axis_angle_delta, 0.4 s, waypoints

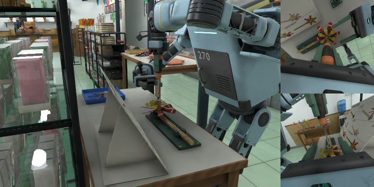R 379 -60 150, 2 100 0, 100 -2 1, 70. L 378 -1 242, 2 1 -100, -69 -72 -2, 29. Base. Camera 800 932 432, -32 -90 -29, -94 34 -2

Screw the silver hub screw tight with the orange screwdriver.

right position: 0.0 -0.1 0.0
left position: -0.3 -0.2 -0.2; rotation: 0.01 0.02 -1.00 51.1; gripper: 0.0
base: 0.0 0.0 0.0
